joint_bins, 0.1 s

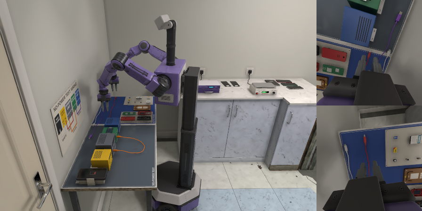R joints 120 11 27 76 -29 -67 123, 605 -204 131, 5 -16 -98, -94 -34 0, 22. L joints 129 10 26 94 -26 -65 169, 513 170 132, -6 16 -98, 94 33 0, 22. Torso joints 813. Base. Camera -246 1527 944, 22 -86 -46, -97 -25 0

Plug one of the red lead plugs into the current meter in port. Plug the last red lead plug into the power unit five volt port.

127 127 128 126 129 127 128 59 127 128 128 128 128 128 127 59 128 131 128 122
